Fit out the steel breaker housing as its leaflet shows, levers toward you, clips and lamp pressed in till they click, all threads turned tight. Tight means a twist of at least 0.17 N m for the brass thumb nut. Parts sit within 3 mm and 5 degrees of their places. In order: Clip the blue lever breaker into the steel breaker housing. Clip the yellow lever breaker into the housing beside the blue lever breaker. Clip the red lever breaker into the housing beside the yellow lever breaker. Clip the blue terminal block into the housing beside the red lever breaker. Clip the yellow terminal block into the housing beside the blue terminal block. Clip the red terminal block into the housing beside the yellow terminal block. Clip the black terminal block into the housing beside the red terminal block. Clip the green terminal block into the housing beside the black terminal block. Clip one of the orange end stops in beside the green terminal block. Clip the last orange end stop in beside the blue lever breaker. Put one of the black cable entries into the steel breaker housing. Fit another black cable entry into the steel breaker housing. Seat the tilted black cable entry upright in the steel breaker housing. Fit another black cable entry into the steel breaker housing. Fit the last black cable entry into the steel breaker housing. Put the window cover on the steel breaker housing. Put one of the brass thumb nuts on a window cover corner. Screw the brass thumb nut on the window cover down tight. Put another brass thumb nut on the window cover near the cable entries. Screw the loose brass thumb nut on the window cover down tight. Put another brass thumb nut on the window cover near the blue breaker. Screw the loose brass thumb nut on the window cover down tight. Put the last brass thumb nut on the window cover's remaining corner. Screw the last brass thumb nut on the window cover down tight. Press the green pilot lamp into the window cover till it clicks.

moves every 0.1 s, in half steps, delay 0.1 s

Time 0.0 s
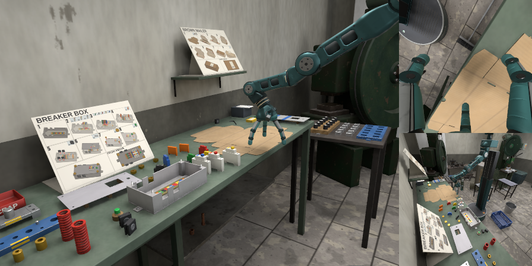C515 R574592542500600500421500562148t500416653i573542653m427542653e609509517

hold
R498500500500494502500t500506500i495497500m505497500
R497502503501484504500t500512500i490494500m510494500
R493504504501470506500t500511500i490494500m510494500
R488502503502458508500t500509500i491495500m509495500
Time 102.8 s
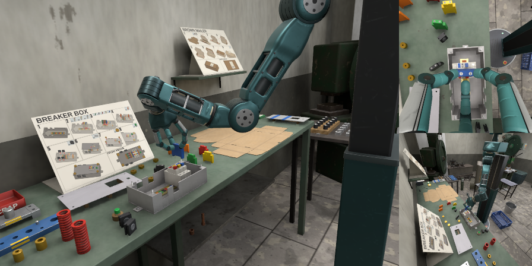C515 R474568460523593529535519409023t500476652i522513652m491505647e529538438

R470518469496494501500
R482520481
R493512493498498500500
hold
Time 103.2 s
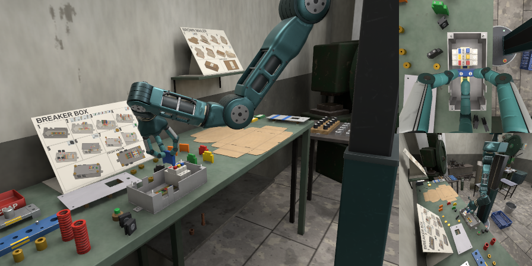C515 R470572455523593528538518409023t500476652i522513652m491505647e526536436

hold
hold
R500500500
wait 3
R500514502502500500500
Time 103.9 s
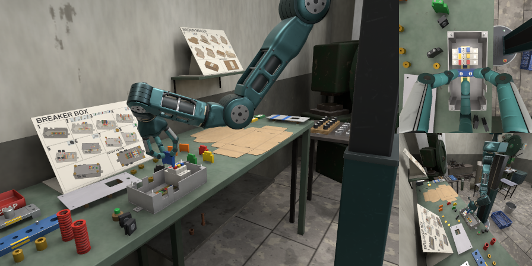C515 R470572455522593528538518409023t500476652i522513652m491505647e526536436

R498530502506500497500
R500546500
R498552500504500497500
R500554502
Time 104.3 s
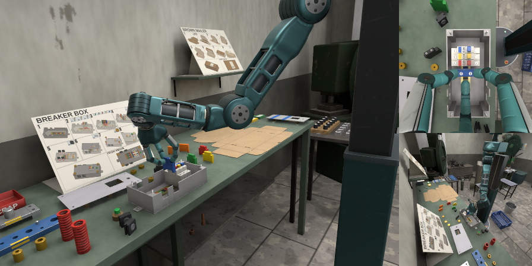C515 R470581455524592531538520410023t500476652i522513652m491505647e526536436

R500548502502500500500
R503538504
R505530503
R503522504
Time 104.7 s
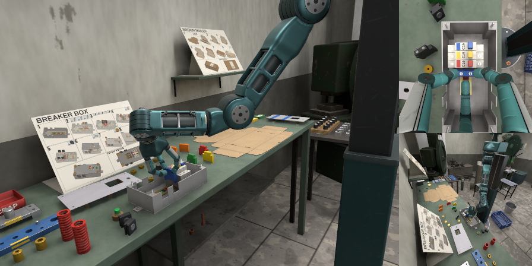C515 R470589456525592531539520410023t500476652i522513652m491505647e527537436

R502518502
R500516502
R500516502
R500514500
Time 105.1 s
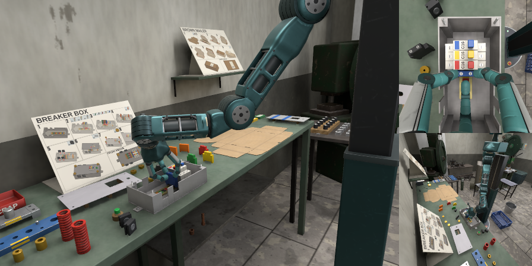C515 R470593456525592531538520410023t500476652i522513652m491505647e527537436

R500514502
R500512502
R500512502
hold
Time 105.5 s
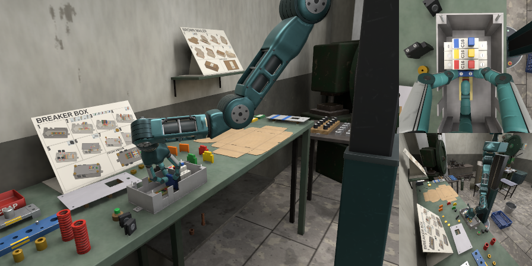C515 R470594456525592532538521410023t500476652i522513652m491505647e526536436

hold
hold
R502514502
R504518501
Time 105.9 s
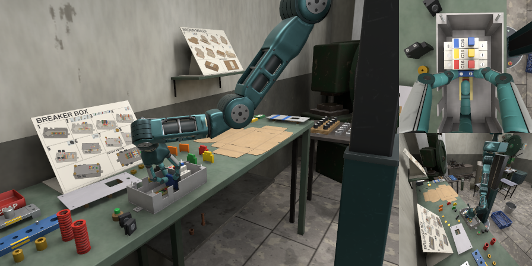C515 R470594456525592532538521410023t500476652i523513652m491505647e526536436

R504522501
R504524501
R506526501
R506530501
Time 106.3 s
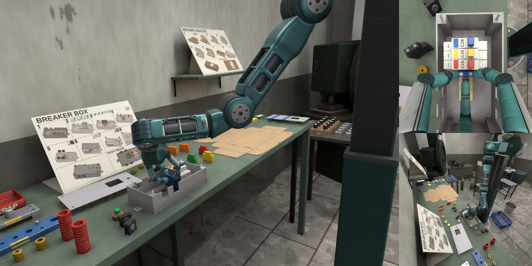C515 R470594456524591533538522410023t500476652i522513651m491505647e526536436

hold
hold
hold
R504520499
R502510502
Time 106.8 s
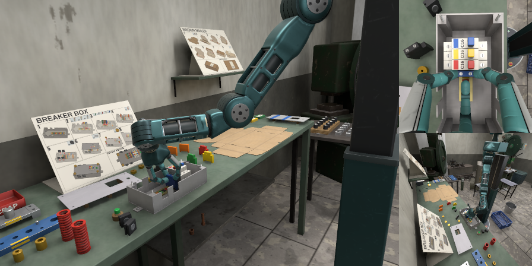C515 R470595456525591533539522410023t500475652i522513651m491505647e526536436

R500502502
R500498502t500508498i491495497
R500496502t500502499i497498499
Rt500499500i500500499
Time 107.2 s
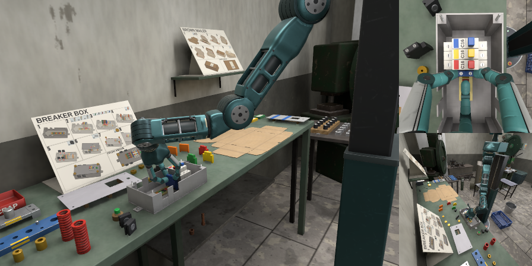C515 R470594456525592531538520410024t500475652i522513652m491505647e527537436

Rt500499499i501501499m499501500
Rt500498499i502501499m498501500
Rt500498500i503501500m497502501
Rt500497500m497502500
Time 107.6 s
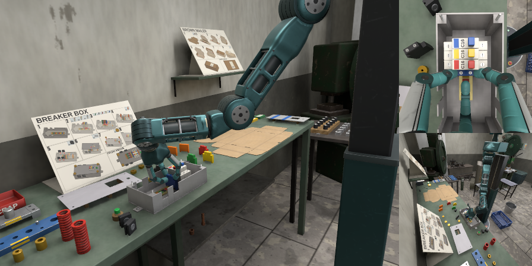C515 R470594456525592531538520410027t500473651i524514651m490506648e527537436

Ri503502500m498501500
R502496502
R502482502
R502464502t500498501i503502501
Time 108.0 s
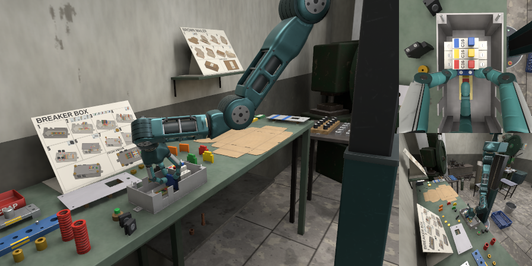C515 R470593456524592531538520410030t500472651i525514651m488507648e527537436

R501446506i502501501
R503436516496500501500t500496501i503502501m493504502
R512436542491502504500i503502501m487508504
R524444573483502507500t500497500i502501501m486508504
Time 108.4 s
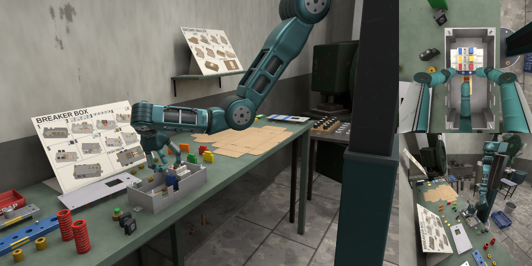C515 R471580460523593528538518409039t500468652i528516652m483510649e529538439

R539464598481500510500m489506503
R550484611481500510500
R558500613482500512500m497502501
R562510608484498511500
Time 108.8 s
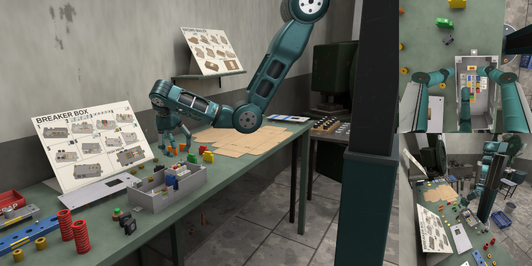C515 R480576481516598515537508407049t500467652i529517652m472516652e539544451

R565516604488498511500m499501500
R566518599488498511500
R565516593490500512500
R561514584492498512500
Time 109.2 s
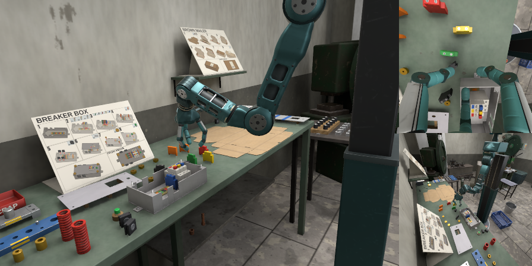C515 R494579502508600505537502407050t500467652i529517652m472516652e551549458

R552510567494498511500
R543506555494498509500
R530504539497498507500
R519502527499498504500
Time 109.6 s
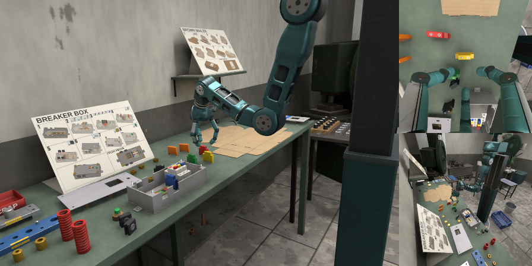C515 R503581514500600501539500408050t500467652i529517652m471516652e557550461

R509502515
hold
R500500500500500500500
hold
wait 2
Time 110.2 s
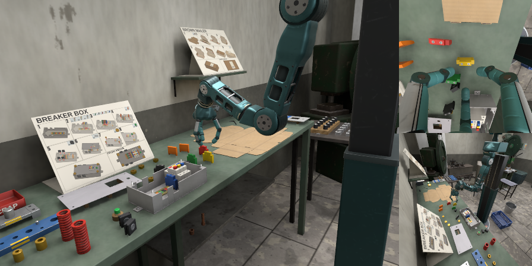C515 R504581516500600500539500408050t500467652i529517652m471516652e558550461

hold
R500520500
R500540500
R500550500
R500546500
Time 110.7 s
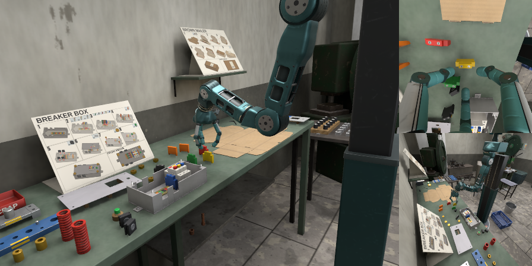C515 R504588516500600500539500408050t500467652i529517652m471516652e560550460

R500536500
R500526500500500500500
R502516500
hold
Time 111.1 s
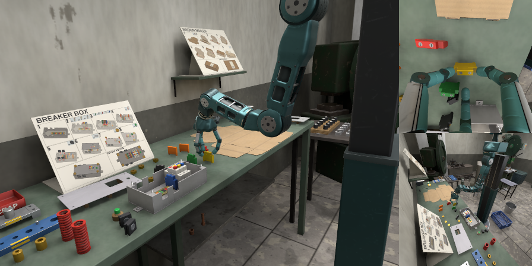C515 R504594516500600500539500408050t500467652i529517652m471516652e561551459

R500500500
Rt500502500i498499500m502499500
Rt500508500i493496500m507496500
Rt500512500i490494500m510494500
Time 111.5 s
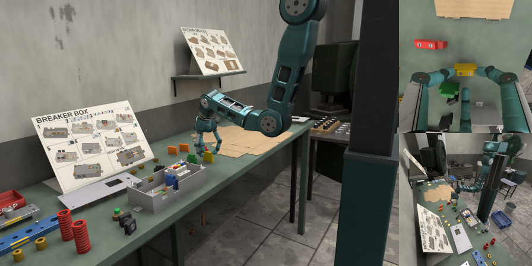C515 R504594516500600500539500408045t500469652i527516653m473515652e561551459

Rt500508500i492496500m507496500
Rt500503499i495497498m504498498
Rt500505497i491495495m506496496
Rt500509496i487493494m509495495
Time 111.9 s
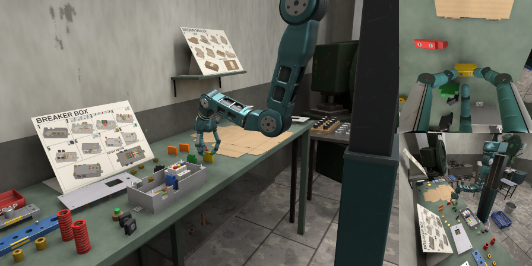C515 R504594516500600500539500408032t500474653i522513652m481511651e561551459

Rt500509496i489494495
Rt500511496i488493495m506497498
hold
hold
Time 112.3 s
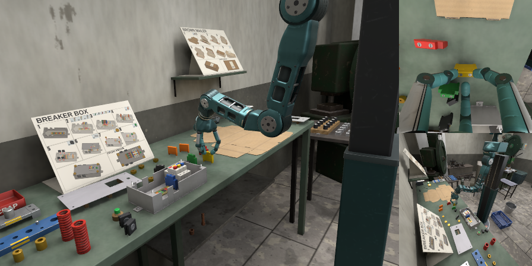C515 R504594516500600500539500408025t500475652i522513652m489506647e561551459

R500490500
R500480500
R500472500
R500470500
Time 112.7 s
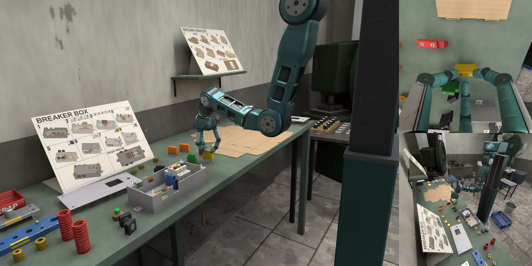C515 R504590516500600500539500408024t500475652i522513652m490506647e560551460

R500472500
R500478500
R500488500
hold
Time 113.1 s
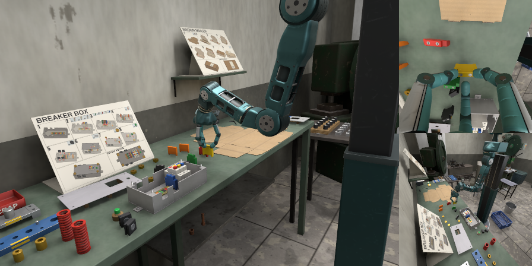C515 R504586516500600500539500408024t500475652i522513652m490506647e559550460

hold
hold
R495480497
R490458490
R475450466500500498500
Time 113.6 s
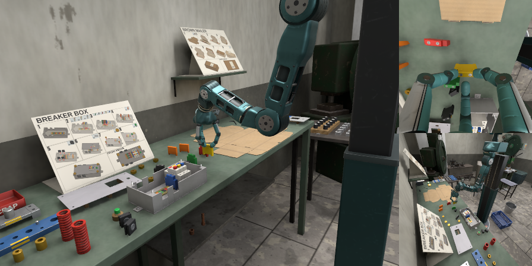C515 R504583516500600500539500408024t500475652i522513652m490506647e558550461

R462456438
R446466411
R438474392
R437474386
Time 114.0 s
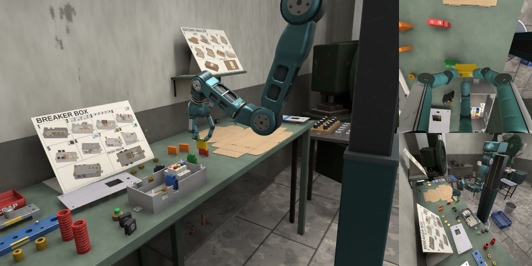C515 R495575501501600500539500408024t500475652i522513652m490506647e552549458

R438468388498502502500
R438466390
R438468390
R441478395498502500500
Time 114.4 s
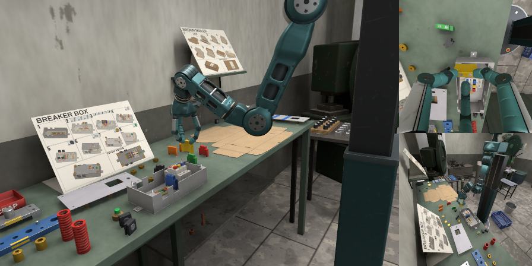C515 R482568477499600500538500408024t500475652i522513652m490506647e542546451

R444488401498504500500
R454504417
R463514436
R476520458500500500500
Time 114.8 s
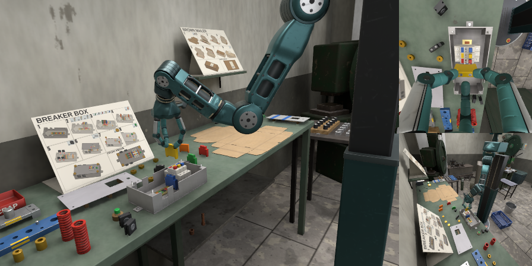C515 R471567458500600500537500407024t500475652i522513652m490506647e534542444

R485520476
R494514491i489492495
hold
hold
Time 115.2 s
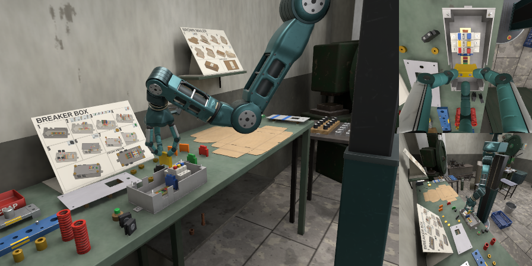C515 R468570453500600500536500407024t500475652i522513652m490506647e533542443

hold
R500500500i489492495
Ri489492495
Ri489492495
Ri489492495
Ri489492495
Ri489492495
R500502500i489492495
R500514500504500497500i489492495
R500528500507502495500i489492495
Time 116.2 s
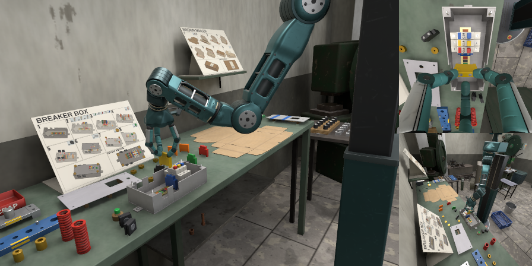C515 R468571453500600500537500407024t500475652i522513652m490506647e534542443

R500544500507502497500i489492495
R500554502506500497500i489492495
R502554502i489492495
R502546502502500500500i489492495
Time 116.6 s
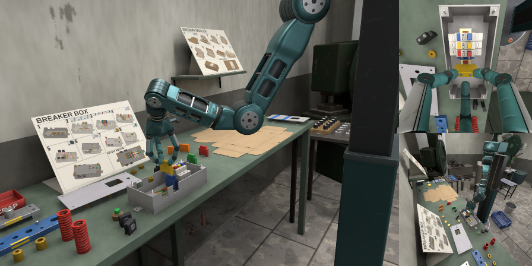C515 R468580454503600505536503407024t500475652i522513652m490506647e536543442

R503538504i489492495
R503530504i489492495
R503524504i489492495
R503518504i489492495
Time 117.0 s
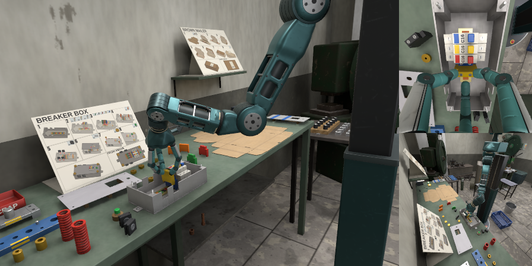C515 R469588454503600505536504407024t500475652i522513652m490506647e537544442

R502516502i489492495
R500516500i489492495
R500514500i489492495
R500512500i489492495
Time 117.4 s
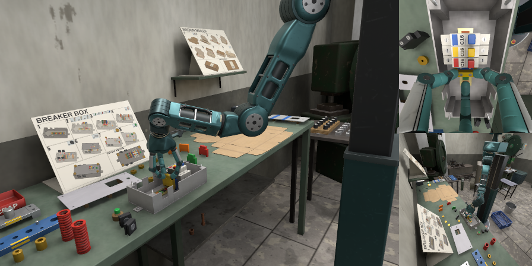C515 R469592454503600505536504407024t500475652i522513652m490506647e538544443

R500510500i489492495
R500510500i489492495
Ri489492495
Ri490492495
